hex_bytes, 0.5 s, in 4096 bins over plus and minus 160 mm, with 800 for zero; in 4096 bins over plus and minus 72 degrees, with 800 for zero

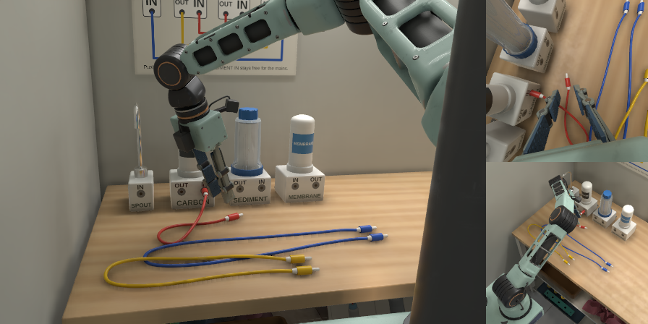R -43 301 837, 27 93 26, 67 1 -74, 35. Camera 382, 1 27 96, 100 -2 0

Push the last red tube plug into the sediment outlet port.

7F98138657C880B87ABF7
